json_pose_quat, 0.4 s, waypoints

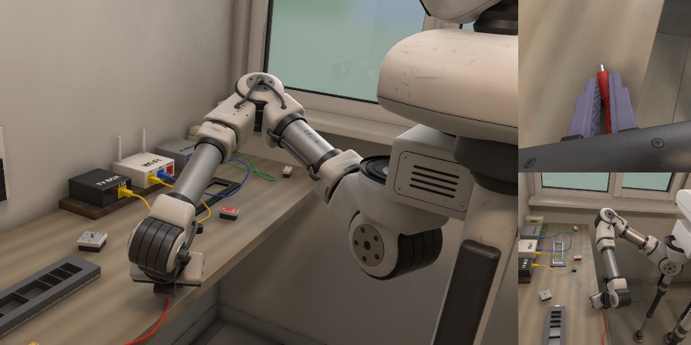R 588 87 16, 38 -59 -71, -85 -53 0, 11. Base. Camera 78 659 519, 49 -80 -35, -83 -55 8
{"arm": {"position": [0.588, 0.087, 0.016], "rotation": [0.183, 0.810, -0.446, 0.333], "gripper": 0.011}, "base": [0.000, 0.000, 0.000]}

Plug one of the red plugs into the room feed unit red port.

{"arm": {"position": [0.650, 0.001, 0.115], "rotation": [0.145, 0.854, -0.362, 0.343], "gripper": 0.000}}
